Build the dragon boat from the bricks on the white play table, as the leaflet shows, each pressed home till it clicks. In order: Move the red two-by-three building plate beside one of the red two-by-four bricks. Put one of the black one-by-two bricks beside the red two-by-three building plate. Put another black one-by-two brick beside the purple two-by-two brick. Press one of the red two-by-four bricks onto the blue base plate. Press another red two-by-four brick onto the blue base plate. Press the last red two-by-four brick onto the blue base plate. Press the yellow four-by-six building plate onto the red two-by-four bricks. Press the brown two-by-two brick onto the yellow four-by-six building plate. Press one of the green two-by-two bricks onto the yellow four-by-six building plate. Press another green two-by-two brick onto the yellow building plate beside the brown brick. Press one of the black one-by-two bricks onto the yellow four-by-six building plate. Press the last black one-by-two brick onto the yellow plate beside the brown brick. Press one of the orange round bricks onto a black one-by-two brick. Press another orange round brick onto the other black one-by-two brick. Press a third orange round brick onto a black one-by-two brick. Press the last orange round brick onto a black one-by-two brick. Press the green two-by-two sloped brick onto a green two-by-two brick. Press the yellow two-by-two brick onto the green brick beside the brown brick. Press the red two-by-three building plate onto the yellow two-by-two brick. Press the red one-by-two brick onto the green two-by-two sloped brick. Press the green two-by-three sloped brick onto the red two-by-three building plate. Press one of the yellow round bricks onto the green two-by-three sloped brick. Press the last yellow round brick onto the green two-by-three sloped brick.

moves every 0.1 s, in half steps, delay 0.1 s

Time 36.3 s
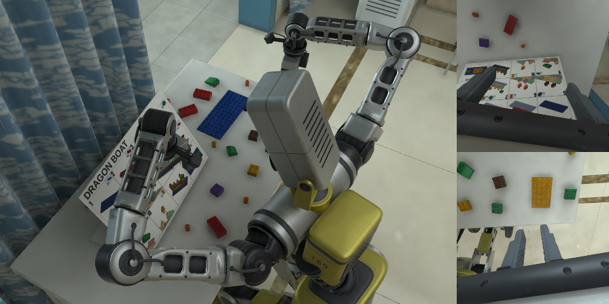C552 R547766529500600500532500595025e614706502 L462743418500600500434500425110e448712351

hold
L496502498500498500460
L484508483507484499460
L470518466513468496460
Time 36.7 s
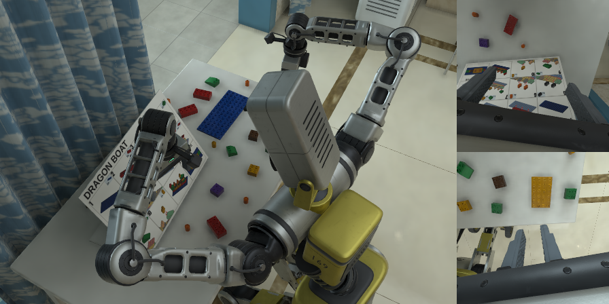C552 R547766529500600500532500595025e614706502 L462743417500600500434500425102e448712350

L456524455518456491473
L448524453522448489500
L441524453523442485500
L436524453525438482500
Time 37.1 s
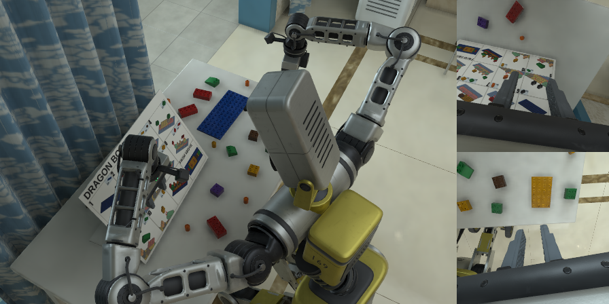C552 R547766529500600500532500595025e614706502 L453748409503599514461514409045e448723335

L434524457525436477500
L434522461525436474500
L433520468523438469500
L432520474522440466500
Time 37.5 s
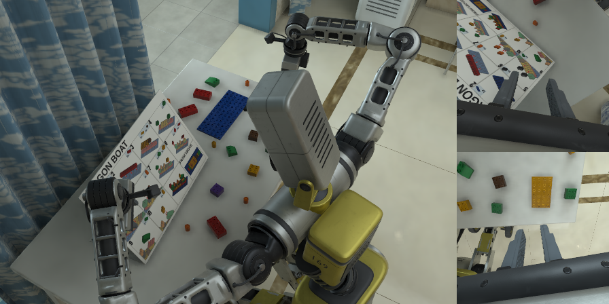C552 R547766529500600500532500595025e614706502 L437753398509592538517536408045e453743319

L431520477521442464500
L430522484520444461500
L425526493519446458500
L419530503520448456500
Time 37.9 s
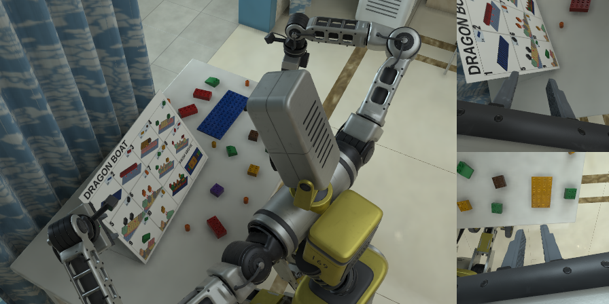C552 R547766529500600500532500595025e614706502 L422758394513581557564537432045e456749316

L416538519519452454500
L414546536518456453500
L419554557514464460500e465470545
L428560573509474469500
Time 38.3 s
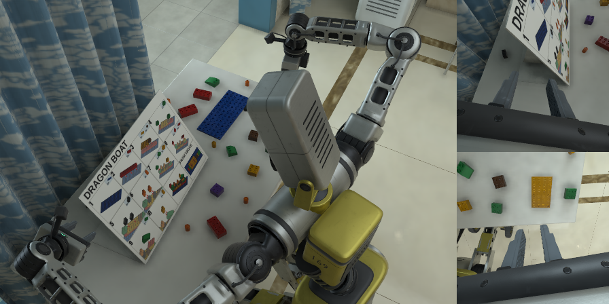C552 R547766529500600500532500595025e614706502 L403767399517566573592516464045e451745321

L442564585507482479500
L457570592505488487500e455506574
L470572597504494493500e459524575
L480572600503496495500e463540575
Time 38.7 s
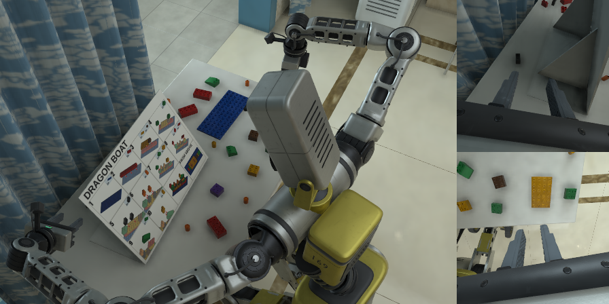C552 R547766529500600500532500595025e614706502 L392780415517561577597503476045e443743333

L489572600504498497500e469550572
Re502504501 L495572597503498499500e478558572
L500566586e483554568
L503558572500500500500e492548559
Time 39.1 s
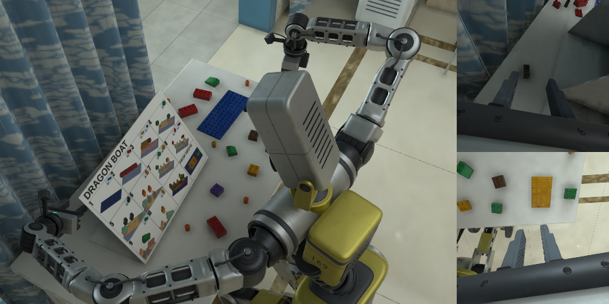C552 R547765529500600500532500595025e614706502 L388797437517559579598500478045e436756353

L505550552
L504542531
L503524515502500501500
hold
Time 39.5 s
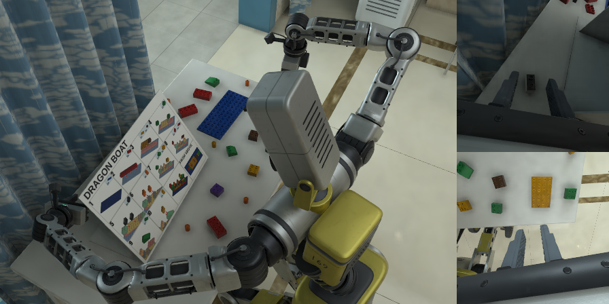C552 R547766529500600500532500595025e614707502 L389807447518559579598500478045e436762360

hold
L500498500
L499502502
L502514510
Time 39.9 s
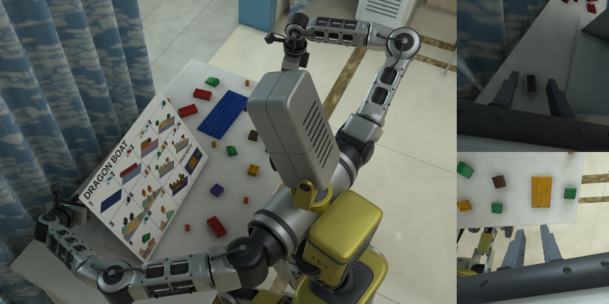C552 R547766529500600500532500595025e614707502 L389808447517559579598500478045e436762361

L507526517
L507530517
L503526511
L501518507
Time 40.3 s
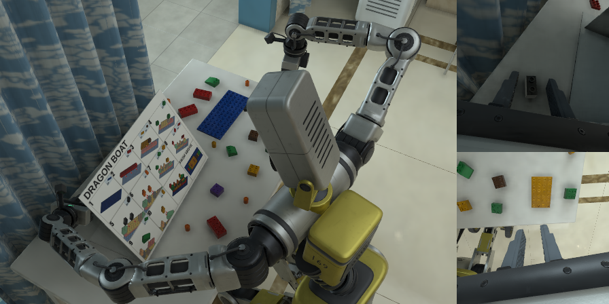C552 R547766529500600500532500595025e614707502 L390814450517559579598500478045e436765364

L499510502
L500504500e502510501
hold
hold
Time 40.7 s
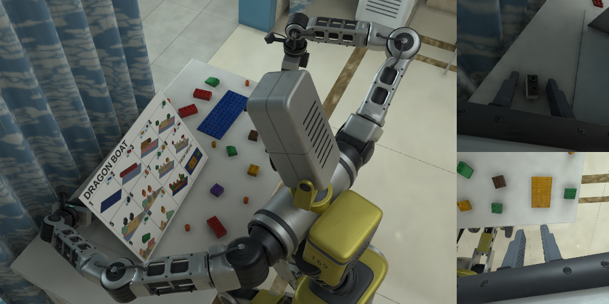C552 R547766529500600500532500595025e614707502 L390815451517559579598500478045e436767364

hold
L500500500500500500460
L500500500500500500460
L500500500500500500476
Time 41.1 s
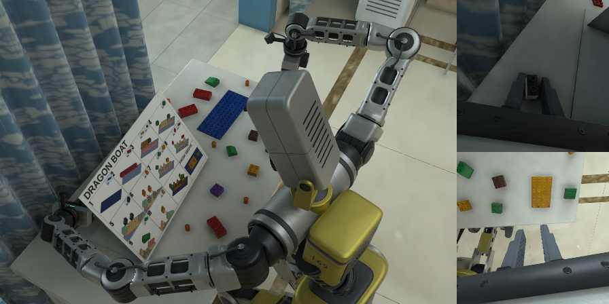C552 R547766529500600500532500595025e614707502 L390815451518559579598500478015e436767364

hold
L498496499
L498474490
L498450474498502499500
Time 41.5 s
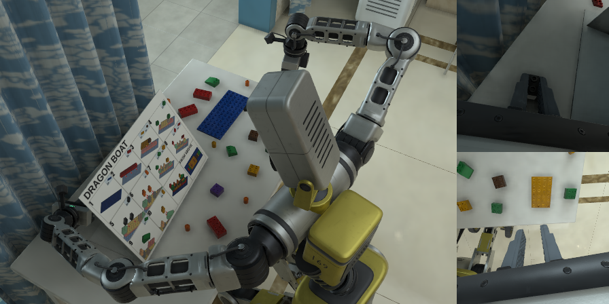C552 R547766529500600500532500595025e614707502 L390814451518559579598500478015e436767364

L500442444497508501500
L502442418496514503500
L505440399495516502500
L512438394495520502500
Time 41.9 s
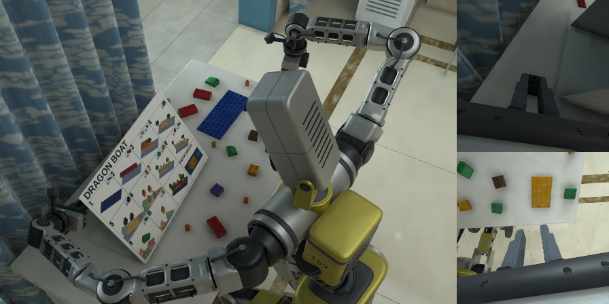C552 R547766529500600500532500595025e614707502 L390800434523561576596501471015e437759351

L520436393495522502500
L528434395495524502500
L538432400495528502500e517470450
L551430407496530500500e519470451
